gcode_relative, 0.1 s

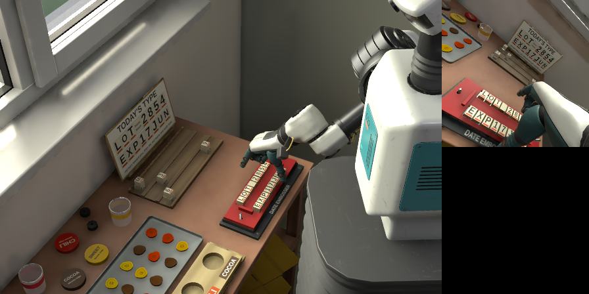R 209 -401 91, 0 0 -100, 87 -49 1, 72, tips 15 -12 123, 15 105 124, 6 44 75, -10 40 66, -21 39 59. Base. Camera 333 821 1275, -1 -74 -67, -100 2 -1

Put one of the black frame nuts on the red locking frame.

G91 G1 X2.0 Y0.5 Z2.1 A0.0 B0.0 C0.0 S57.1
M100 (thumb) 0.0 17.2 0.7
M100 (index) -0.5 -11.1 1.4
